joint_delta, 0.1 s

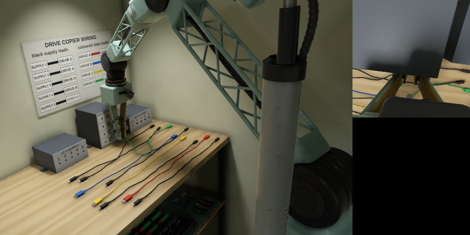R joints -9 46 82 1 49 -16, 932 146 49, 5 3 -100, 41 -91 0, 16. Torso joints 39. Base. Camera -292 537 613, 81 -46 -37, -51 -86 -5

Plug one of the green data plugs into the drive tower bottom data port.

R499504491501501500484 B500500500
